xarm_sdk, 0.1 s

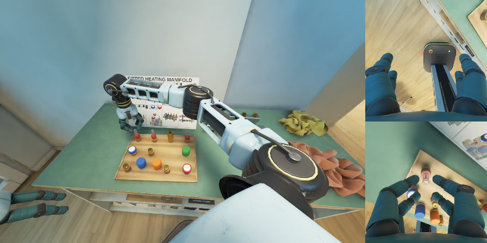R 593 -149 117, 0 0 -100, -20 -98 0, 22, tips 19 -19 131, 19 19 131, -19 19 131, -19 -19 131. L 369 184 207, 0 0 -100, 0 -100 0, 112, tips 19 66 131, 19 -66 131, -19 -66 131, -19 66 131. Base. Head -41 44. Camera 116 -54 556, 54 -48 -69, -66 -75 0
right.set_servo_cartesian([592.7, -148.6, 117.5, 179.8, 0.1, -11.8])
right.set_gripper_position(168)
right.move_thumb(18.6, -19.4, 131.3)
right.move_index(18.6, 18.9, 130.8)
right.move_middle(-18.6, 18.9, 130.8)
right.move_ring(-18.6, -18.9, 130.8)
left.set_servo_cartesian([368.5, 184.3, 207.4, 180.0, 0.1, 0.0])
left.set_gripper_position(850)
left.move_thumb(18.6, 66.1, 131.0)
left.move_index(18.6, -66.1, 131.0)
left.move_middle(-18.6, -66.1, 131.0)
left.move_ring(-18.6, 66.1, 131.0)
base.move(0.0, 0.0, 0.0)
head.move(-41.3, 43.7)

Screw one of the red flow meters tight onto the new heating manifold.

right.set_servo_cartesian([592.7, -149.0, 114.3, 179.8, 0.1, -11.8])
right.set_gripper_position(162)
right.move_thumb(18.6, -17.4, 131.3)
right.move_index(18.6, 17.0, 130.8)
right.move_middle(-18.6, 17.0, 130.8)
right.move_ring(-18.6, -17.0, 130.8)
base.move(0.1, 0.0, 0.0)
